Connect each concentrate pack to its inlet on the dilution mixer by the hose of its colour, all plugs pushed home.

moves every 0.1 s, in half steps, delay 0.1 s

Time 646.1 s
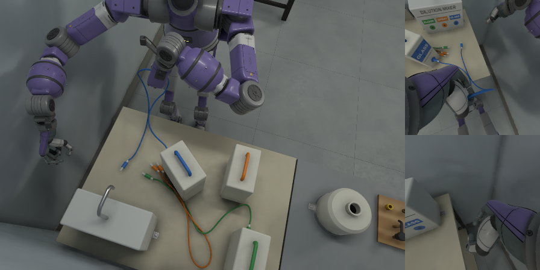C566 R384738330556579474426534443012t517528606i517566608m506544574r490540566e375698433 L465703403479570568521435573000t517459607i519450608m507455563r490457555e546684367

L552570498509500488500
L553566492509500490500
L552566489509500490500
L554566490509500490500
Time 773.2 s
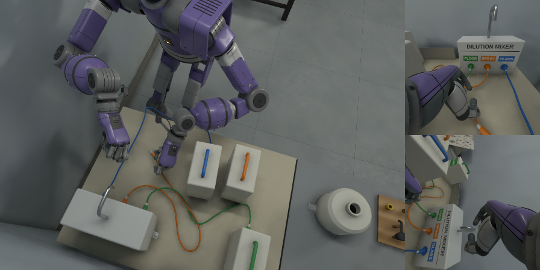C566 R440686315461576448568486428012t518528606i518566607m507543574r490540566e394685403 L466743330448586498502504600012t517472606i517433608m506456574r490460566e561710385

L507502530490538491500
L507502530492538492500
L505502530492538492500
L504510528494534492500
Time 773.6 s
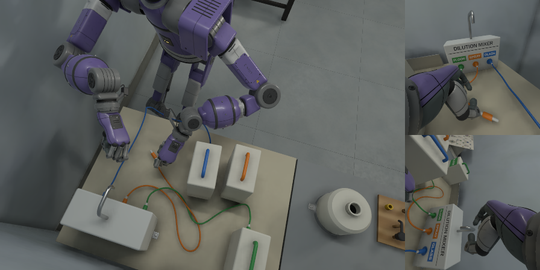C566 R440686315461576448568486428012t518528606i518566607m507543574r490540566e394685403 L467744337454589505530510595012t517472606i517433608m506456574r490460566e568699383

L501516523495528495500
L498524516495520497500
L497526512497512497500
L496526507498506498500
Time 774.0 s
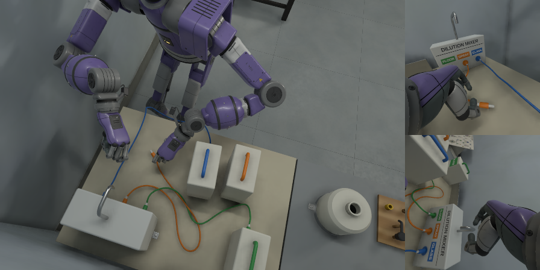C566 R440686315461576448568486428012t518528606i518566607m507543574r490540566e394685403 L467748341458590508545512589012t517472606i517433608m506456574r490460566e570697382

L496520501
hold
hold
L500500500
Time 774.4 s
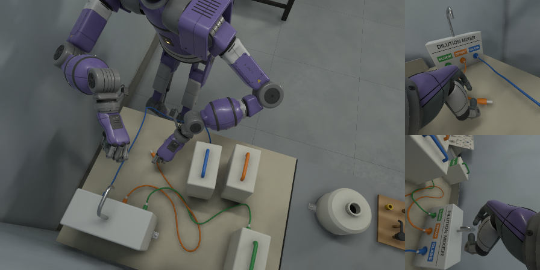C566 R440686315461576448568486428012t518528606i518566607m507543574r490540566e394685403 L467751341459591509546513588012t517472606i517433608m506456574r490460566e569698383

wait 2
L496508501500496500500
L489518502500494500500
L481532504502490500500
L477540503502486500500
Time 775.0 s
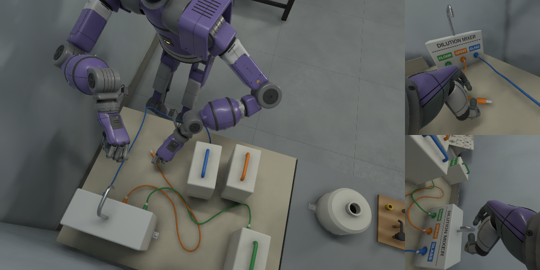C566 R440686315461576448568486428012t518528606i518566607m507543574r490540566e394685403 L465754342458591507543512589012t517472606i517433608m506456574r490460566e566704385

L479542503500488498500
L485540503500492498500e475536519
L491528502e485520511
L498518502500498500500e494510507
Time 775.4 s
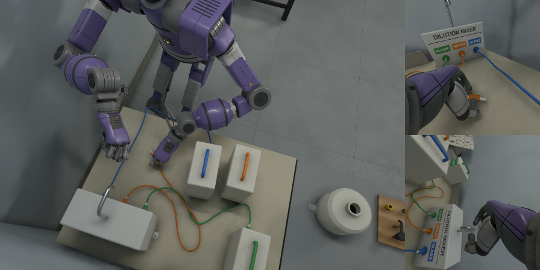C566 R440686315461576448568486428012t518528606i518566607m507543574r490540566e394685403 L461762342458591505536511593012t517472606i517433608m506456574r490460566e561712389

L500508502e499504504
hold
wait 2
Lt500499500i500503500
Lt500497500i501505500
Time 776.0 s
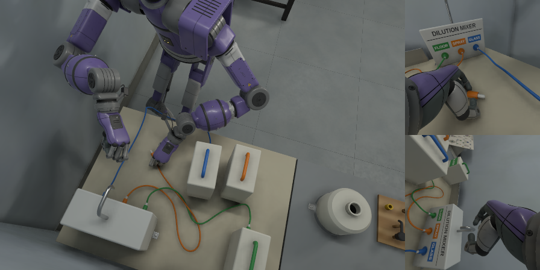C566 R440686315461576448568486428012t518528606i518566607m507543574r490540566e394685403 L461763342458591505536511593011t518472606i517434608m506456574r490460566e560713390

Lt500497500
Lt500497500i501505500
Lt500499499i500503498
Lt500492496i501509495m500500497r500500497
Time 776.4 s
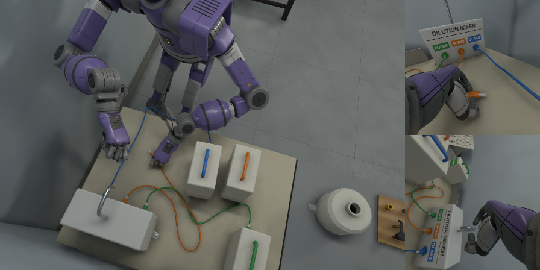C566 R440686315461576448568486428012t518528606i518566607m507543574r490540566e394685403 L461763342458591505536511593007t518469606i518439608m506456574r490460566e560713390

Lt502485492i503514491
Li503512493m500500497r500500497
Lt501489496i501509497m500500497r500500497
Lt501493498i498505499m500500497r500500497
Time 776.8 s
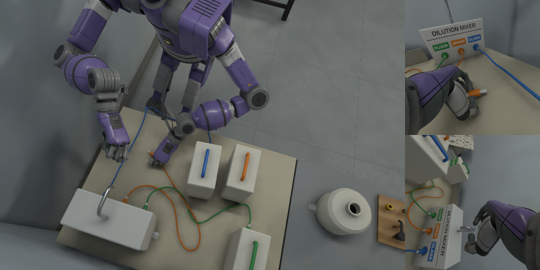C566 R440686315461576448568486428012t518528606i518566607m507543574r490540566e394685403 L461763342458591505536511593003t518466605i521441606m506456570r490460563e560713390

Lm500500497
L500494500m500500497r500500497
L498488500500498502500t501494496m500500497
L496476501501496504500
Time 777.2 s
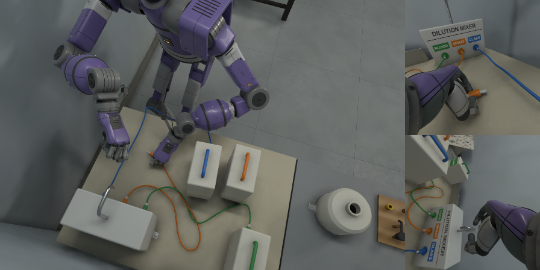C566 R440686315461576448568486428012t518528606i518566607m507543574r490540566e394685403 L461762342458591505535512593003t518466606i518441607m506456566r490459559e560713390

L495466505502492509500t501492496i501508497m500500497r500499498
L492454506504490511500
L488448508503488515500
L488448508503486515500m500499499r500499499
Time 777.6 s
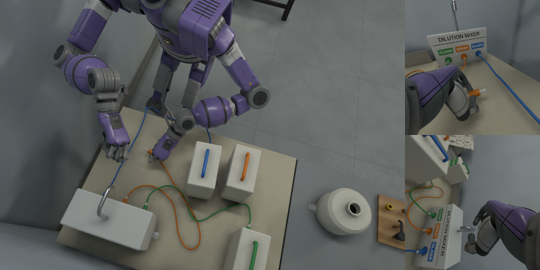C566 R440686315461576448568486428012t518528606i518566607m507543574r490540566e394685403 L459753343451587503528512595003t518466606i518441608m506456564r490459557e561713392

L488454508503488513500
L491466504504492511500e499504504
L495478503502494509500e500500502
L498488502
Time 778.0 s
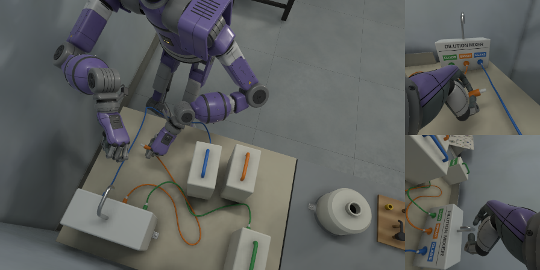C566 R440686315461576448568486428012t518528606i518566607m507543574r490540566e394685403 L457746344444583502520512597003t518466606i518441608m506455563r490458556e561715393

hold
hold
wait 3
Rt500498504i499504506m499500504
Rt500487514i500516516m499504522
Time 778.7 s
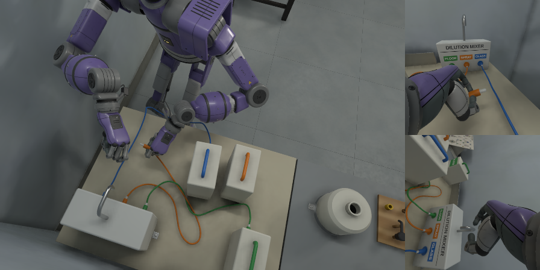C566 R440686315461576448568486428013t518527607i517567609m506543575r490540566e394685403 L457745344443582501520512597003t518466606i518441608m506455563r490458556e560715393

Rt501473518i501530517m498527544
Rt498467513i506532510m500552546
Rt499472503i506522501m499557528
Rt497485498i505510498m502537507
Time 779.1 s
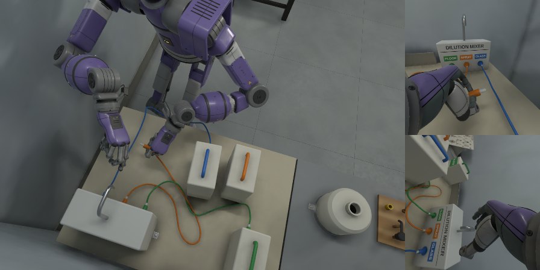C566 R440686315461576448568486428086t517494625i521603625m505588626r490540566e394685403 L457745344443582501520512597003t518466606i518441608m506455563r490458556e560715393

Rm501518499
hold
hold
Rt500499500
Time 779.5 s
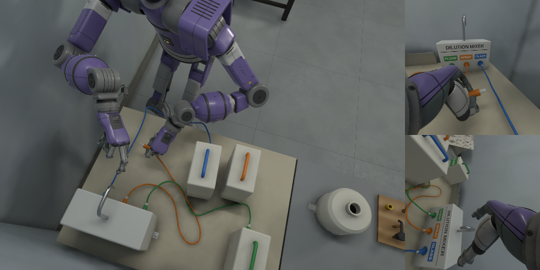C566 R440686315461576448568486428096t515487623i523602626m506606625r490540566e394685403 L457745344443582501520512597003t518466606i518441608m506455563r490458556e561715393

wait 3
B495500506
B483502521
R503498503 B468503539
R508494508500500502500 B456503553
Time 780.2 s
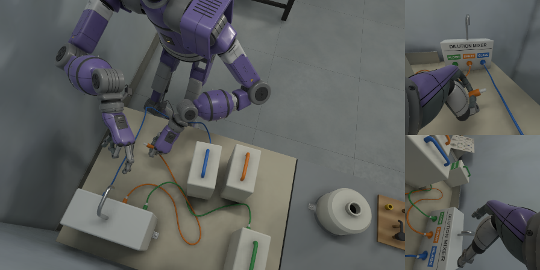C566 R451687317464576446572486432096t515487623i523602626m506606625r490540566e401685403 L466746348444582498515512598003t518466606i518441608m506455563r490458556e568715403

R508494508 B453503556
B456503551
Lt501490495i502510495r500499499 B469502536
Lt501487494i502513493 B487501518
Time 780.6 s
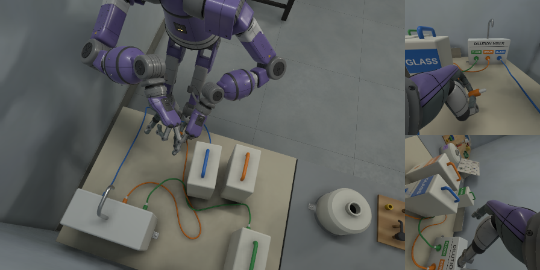C566 R482686332471576441581487443096t515487623i523602626m506606625r490540566e420685407 L493745363444582490501513599003t517466606i518441608m506455563r490458556e584715431

Lt502486493i503514492 B501501512
Lt502484491i503516490 B507504523
Lt503483490i504517489 B509508542
Lt502484491i503515490 B510511557
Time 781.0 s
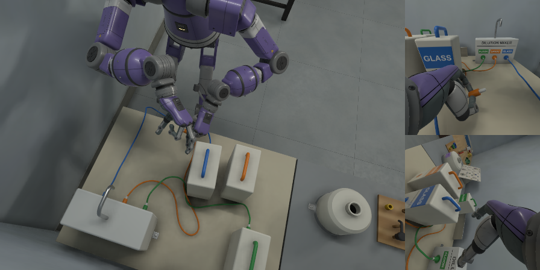C566 R492686328475576440585487449096t515487623i523602626m506606625r490540566e426685401 L501745361445582486494512599003t517466606i519441608m506455563r490457556e588715436

Lt502489494i501511493m500499499 B510513566
Lt502489495 B511514570
Lt503487493i502513493 B511513567
Lt501492496i501507497 B510511560
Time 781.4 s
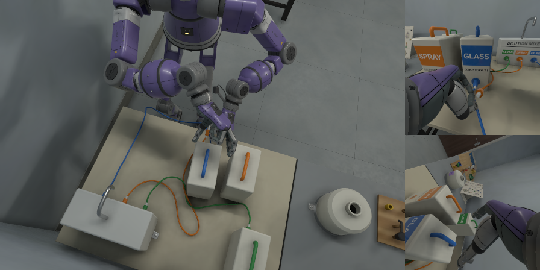C566 R525686326487576436593487466096t515487623i523602626m506606625r490540566e445685384 L527745359448582476475512596000t518459603i520448604m506454562r490457556e598715449

Lt501492497i501507498 B507509546
Lt499504503i499498504m500502512r500503510 B500500498
Lt500499503i500501503
Lt500498502r500502509
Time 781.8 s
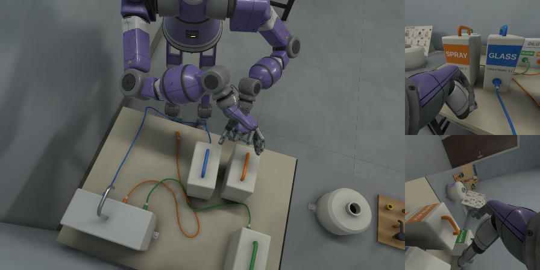C566 R532686326489576436594487469096t515487623i523602626m506606625r490540566e450685380 L533745359449582474471512595000t518461606i519447607m506457571r490460563e600715452

Lt500496501
Lt501495497i501505497r500500501
Lt501490493i502511493m500500497r500500497
Lt502485489i503516489
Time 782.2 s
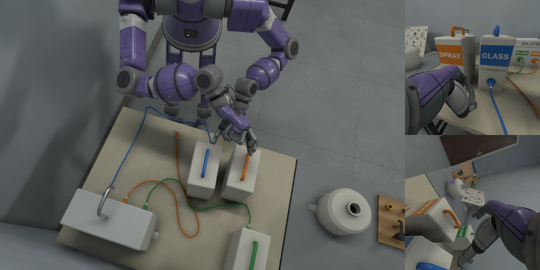C566 R532686326490576436594487470096t515487623i523602626m506606625r490540566e450685381 L533745359449582474471512595000t518459606i520449607m506456573r490460565e600715452

Li503514490m500500497r500500497
Lm500500497r500500497
Lt502486490i503513491m500500497r500500497
Li503512491m500500497
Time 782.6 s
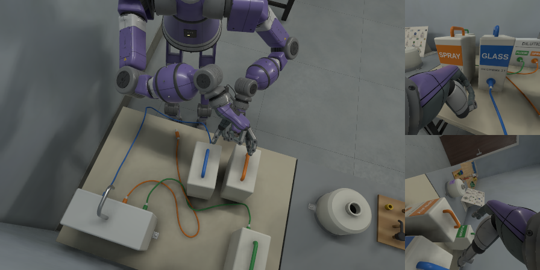C566 R532686326490576436594487470096t515487623i523602626m506606625r490540566e450685381 L532745359450582474471512595000t517459606i519449607m506456569r490460561e600715452

Lt502487490m500500497r500500497
Lm500500497
Lt502488490i503511491m500500497r500499497
Lm500500497
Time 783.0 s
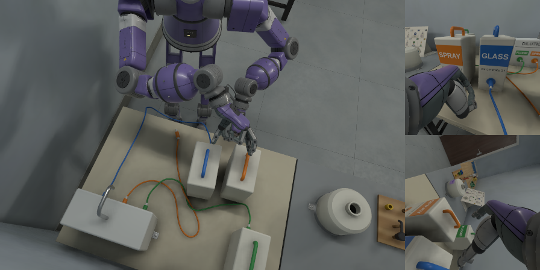C566 R532686326490576436594487470096t515487623i523602626m506606625r490540566e450685381 L532745359450582474471512595000t517459605i519449606m507456565r490459557e600715452

Lt502488490i503510491m500499498
Lt502491493i503507494m500500497r500499498
Lt501496496i502503497m500499497r500499498
Lt500502500i501498501r500499498
Lt500503500i501497501m500499500r499499500
Lm500500503r500500502
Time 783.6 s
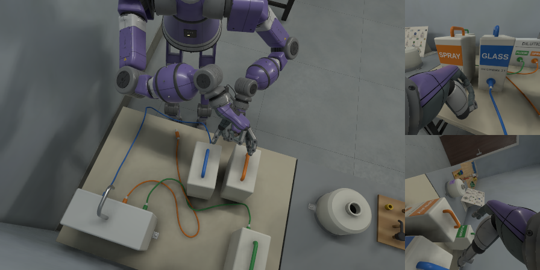C566 R531686326490576436594487470096t515487623i523602626m506606625r490540566e450685381 L532745359450582474471512595000t518460604i521448606m507455561r490458555e600715452

Lt500499500i500501500m500501505r500501504
Lt501490495i500509495m500501505r500501504
Lt502484491i502515491m500500502r500500502
Lt499501502i498498502m500501509r500501508
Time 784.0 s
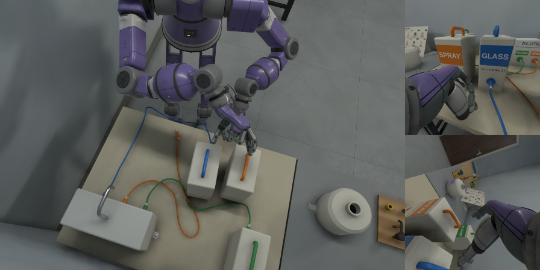C566 R531686326490576436594487470096t515487623i523602625m506606625r490540566e450685381 L532745359450582474471512595000t518459604i522449606m507456566r490458559e600715452

Lt500501502
Lr500501506
Lt501502500i500499500m500499500r500500501
Lt502495495i502507495m500500497r500500497
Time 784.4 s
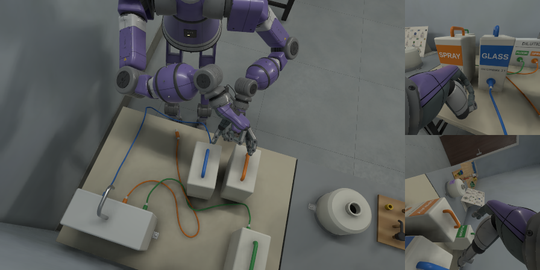C566 R531686326490576436594487470096t515487623i523602625m506606625r490540566e450685381 L532745359450582474471512595000t517460606i519446608m507457574r490460566e600715452

Lt502488491i503513490
Lt503485490i503515489m500500497r500500497
Lt502491495i501509495m500500497r500500497
Lt501496498i501505498m500500497
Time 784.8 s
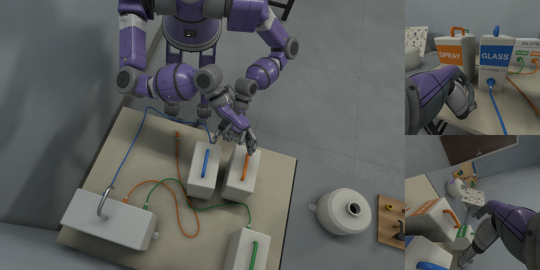C566 R531686326490576436594487470096t515487623i523602625m506606625r490540566e450685381 L532745359450582474471512595000t517459603i519449606m507457570r490459563e600715452

Lt501501500i501500500m500500497r500500497
Lt500503501i500497501m500500497r500499497
Lt500503501m500500497
Lm500499499r500499499
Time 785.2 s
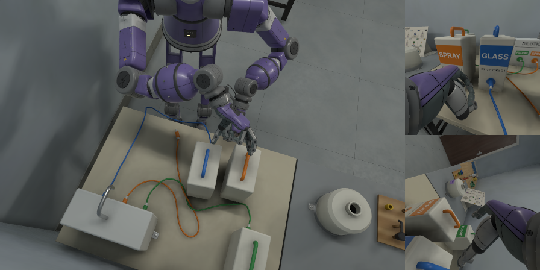C566 R531686326490576436594487470096t515487623i523602625m506606625r490540566e450685381 L532745359450582474471512595000t517461604i520448607m507457567r490459559e600715452

Lt501493497i501507496m500499501r500500501
Lt502486492i503513491m500499501r500500501
Lt503484490i503515490m500500499r500499499
Lt502487492i502512492m500500497r500499497
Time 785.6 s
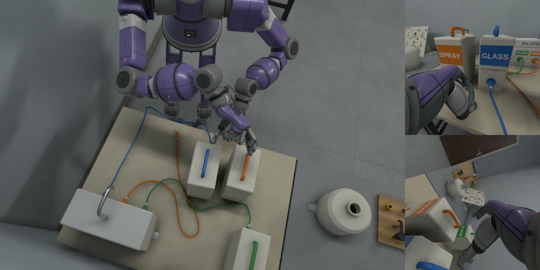C566 R531686326490576436594487470096t515487623i523602625m506606625r490540566e450685381 L532745359450582474471512595000t517460604i520449606m507456567r490458559e600715452

Lt502491495i502508495
Lt501496498i501504498m500500497r500499498
Lt500501501i500499501m500500497r500499498
Lm500499499r500499500
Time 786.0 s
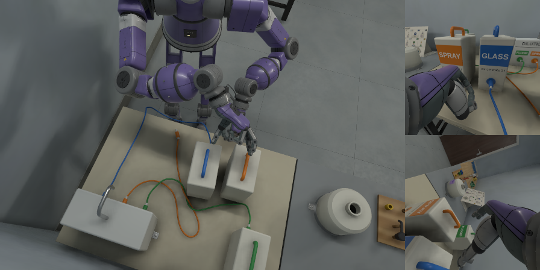C566 R531686326490576436594487470096t515487623i523602625m506606625r490540566e450685381 L532745359450582474471512595000t517461605i520448607m507456562r490457555e600715452

Lt501501500i500499500m500500502r500501502
Lt501496498i501503498m500500505r500502504
Lt502489494i502510493
Lt502484490i503515489m500500501r500500501
Lt502488493i502511492m500500497r500499497
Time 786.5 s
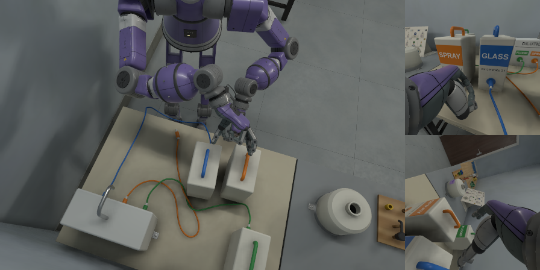C566 R531686326490576436594487470096t515487623i523603625m506606625r490540566e450685381 L532745359450582474471512595000t517460604i520449607m507456566r490458559e600715452

Lt501494496i501506496r500499497
Lt501499499i501502499m500500497
Lt500503501i500498501m500499497r500499498
Lm500499500r500499500
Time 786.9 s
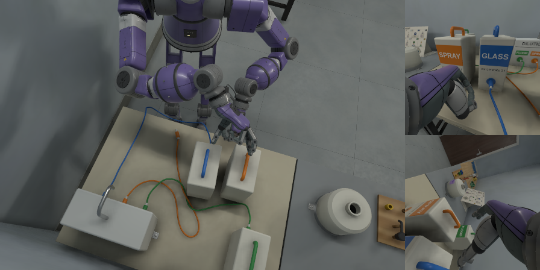C566 R531686326490576436594487470096t515487623i523603625m506606625r490540566e450685381 L532745359450582474471512595000t517460604i520449606m507456563r490457556e600715452

Lm500500503r500501502
Lt501496498i501504498m500501505r500502504
Lt502488493i502511493r500501503
Lt503484490i503514489m499500500r500500501
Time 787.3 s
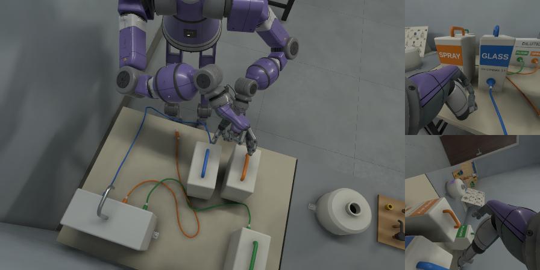C566 R531686326490576436594487470096t515487623i523603625m506606625r490540566e450685381 L532745359450582474471512595000t517460604i520449606m507456566r490458558e600715452

Lt502489493i502510493m500500497r500499497
Lt501494496i501505496r500499497
Lt501499499i501501499m500500497
Lt500503501i500497501m500499497r500499498
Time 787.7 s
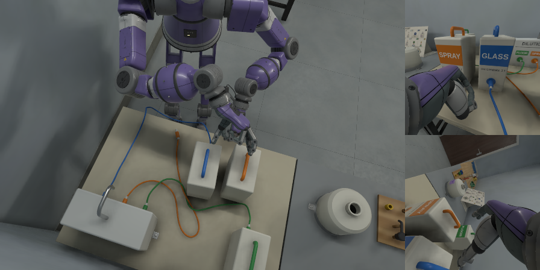C566 R531686326490576436594487470096t515487623i523603625m506606625r490540566e450685381 L532745359450582474471512595000t517459604i520449606m507456563r490457556e600715452

Lm500499500r500499500
Lm500500503r500501502
Lt501497499i501503499m500501505r500502504
Lt502489495i502510494
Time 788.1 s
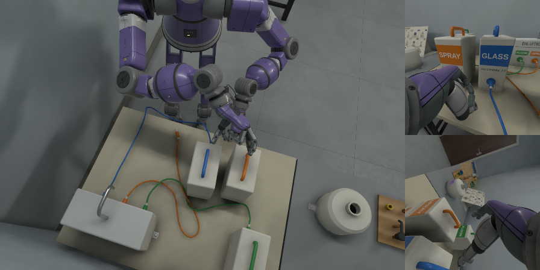C566 R531686326490576436594487470096t515487623i523603625m506606625r490540566e450685381 L532745359450582474471512595000t517462605i520447607m507455564r490457557e600715452

Lt503483490i503515489m500500501r500500501
Lt502487493i502512492m500500497r500499498
Lt501493496i502507496
Lt501498499i501503499m500500497r500499498
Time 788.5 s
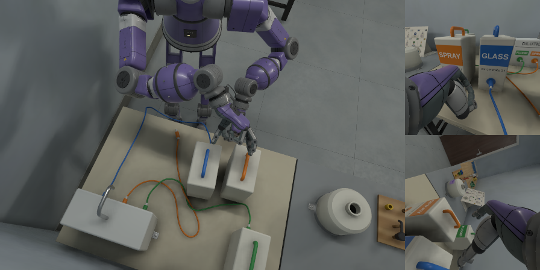C566 R531686326490576436594487470096t515487623i523603625m506606625r490540566e450685381 L532745359450582474471512595000t517459604i519449606m507456565r490458558e600715452

Lt500503501i500498501m500499497r500499498
Lm500499500r500499499
Lm500500502r500501501
Lt501497498i501503498m500501505r500502503
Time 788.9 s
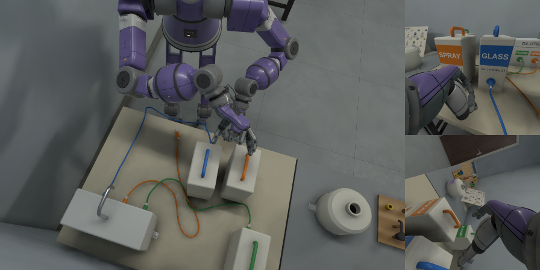C566 R531686326490576436594487470096t515487623i523603625m506606625r490540566e450685381 L532745359450582474471512595000t517462605i519447607m507455563r490457556e600715452

Lt501489494i502510493
Lt502484490i503515489m500500501r500500501
Lt502488493i502511492m500500497r500499498
Lt502493496i502507496
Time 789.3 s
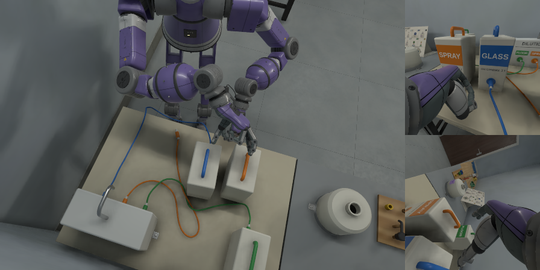C566 R531686326490576436594487470096t515487623i523603625m506606625r490540566e450685381 L532745359450582474471512595000t517459604i519449606m507456565r490458558e600715452

Lt501498499i501503499m500500497r500499498
Lt500503501i500498501m500499497r500499498
Lm500499500r500499500
Lm500500503r500501502
Lt501497499i501503498m500501505r500502504
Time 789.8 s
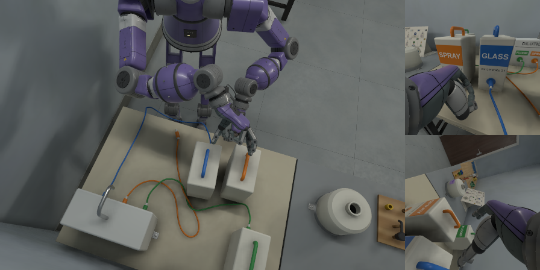C566 R531686326490576436594487470096t515487623i523604625m506606625r490540566e450685381 L532745359450582474471512595000t517462604i520447607m507455562r490457556e600715452

Lt502489495i502510494
Lt503483490i503515489m500500501r500500501
Lt502486492i502513492m500499497r500499498
Lt502491495i502508496m500500497
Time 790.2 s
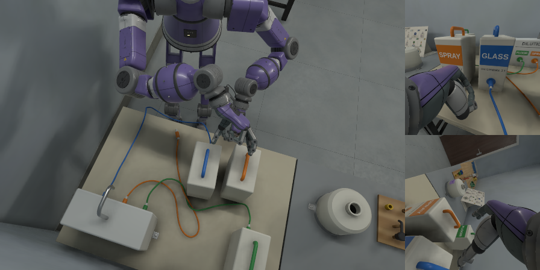C566 R531686326490576436594487470096t515487623i523604625m506606625r490540566e450685381 L532745359450582474471512595000t517460604i520449606m507456566r490458559e600715452

Lt501496497i501503498m500500497r500499498
Lt500501500i500499501m500499497r500499498
Lt500502500i500498501m500499499
Lm500500502r500500501
Lm500501504r500501503
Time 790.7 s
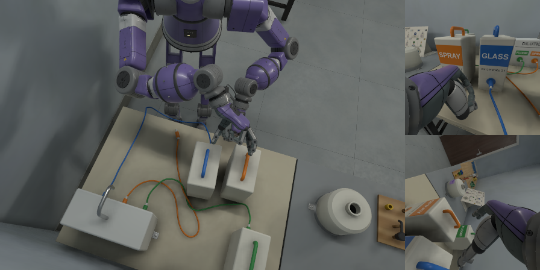C566 R531686326490576436594487470096t515487623i523604625m506606625r490540566e450685381 L532745359450582474471512595000t517461605i520448607m507455562r490457556e600715452

Lt501493496i501506496m500501505r500502504
Lt502486492i503512491m500501502r500501502
Lt502484490i503514489m500500499r500500499
Lt502489494i502510493m500500497r500499497
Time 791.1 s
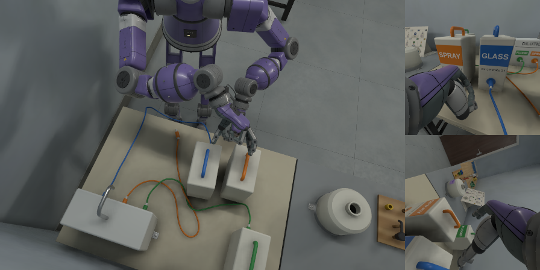C566 R531686326490576436594487470096t515487623i523604625m506606625r490540566e450685381 L532745359450582474471512595000t517459604i520449606m507456566r490458559e600715452

Lt501495497i501505497
Lt501500500i501501500m500500497r500499498
Lt500502501i500498501m500499498r500499498
Lt500502501m500499501r500500501
Lm500500503r500501503
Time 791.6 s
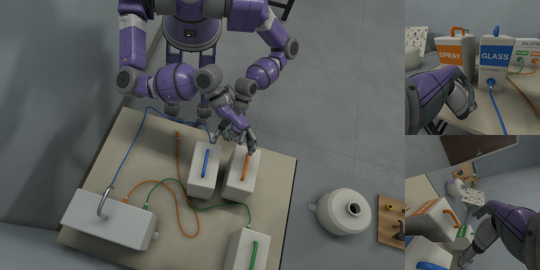C566 R531686326490576436594487470096t515487623i523604625m506606625r490540566e450685381 L532745359450582474471512595000t517461604i520448607m507455562r490457555e600715452

Lt501495497i501505497m500501505r500502504
Lt502488493i502512492m500501503r500501502
Lt503484490i503515489m499500500r500500499
Lt502488493i502511493m500500497r500499497
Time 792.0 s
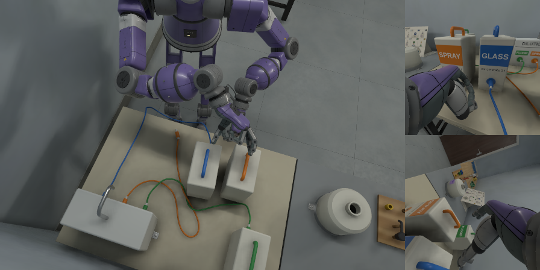C566 R531686326490576436594487470096t515487623i523604625m506606625r490540566e450685381 L532745359450582474471512595000t517459604i520449606m507456567r490458559e600715452

Lt501493496i501507496
Lt501498499i501502499m500500497r500499498
Lt500503501i500498501m500500497r500499498
Lm500499499r500499500
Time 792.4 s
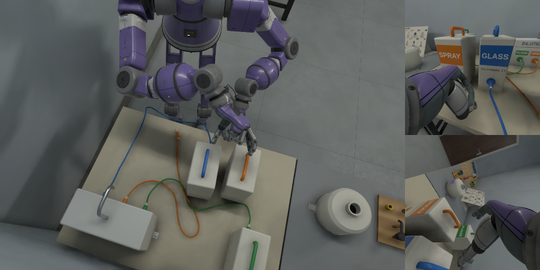C566 R531686326490576436594487470096t515487623i523604625m506606625r490540566e450685381 L532745359450582474471512595000t517460604i520449606m507456563r490457556e600715452

Lt500502501m500500502r500501502
Lt501496498i501504498m500500505r500502504
Lt502488494i502510493
Lt503484490i503514489m500500501r500500501
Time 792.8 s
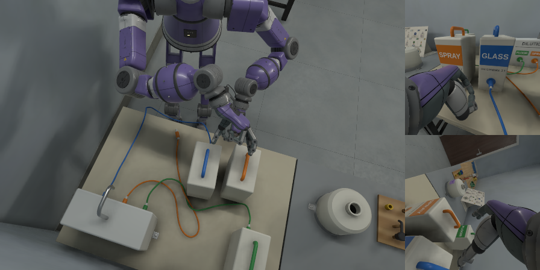C566 R531686326490576436594487470096t515487623i523604625m506606625r490540566e450685381 L532745359450582474471512595000t517461604i520449606m507456565r490458558e600715452

Lt502488493i502511492m500500497r500499498
Lt502493496i502507496
Lt501498499i501502499m500500497r500499498
Lt500503501i500498501m500499497r500499498
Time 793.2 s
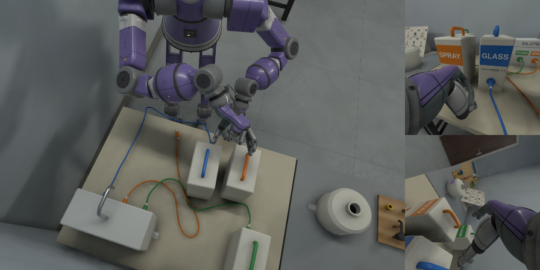C566 R531686326490576436594487470096t515487623i523604625m506606625r490540566e450685381 L532745359450582474471512595000t517459604i519449606m507456563r490457557e600715452

Lm500499500r500499499
Lm500500503r500501502
Lt501496498i501504498m500501505r500502504
Lt502488494i502510493
